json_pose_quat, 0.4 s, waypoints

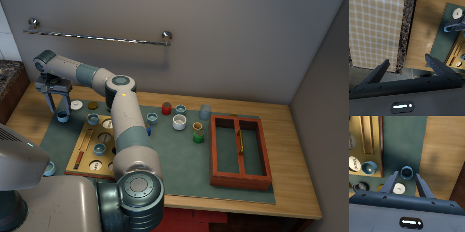R 739 -17 67, 0 0 -100, 38 92 0, 60. L 648 276 280, 0 0 -100, 0 -100 0, 128. Base. Camera -227 -185 1015, 64 -24 -73, -27 -96 8
{"right": {"position": [0.739, -0.017, 0.067], "rotation": [0.001, -0.195, -0.981, 0.001], "gripper": 0.060}, "left": {"position": [0.648, 0.276, 0.280], "rotation": [0.000, -1.000, 0.000, 0.001], "gripper": 0.128}, "base": [0.000, 0.000, 0.000]}

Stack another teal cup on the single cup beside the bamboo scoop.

{"right": {"position": [0.737, -0.018, 0.038], "rotation": [0.000, -0.195, -0.981, 0.001]}}
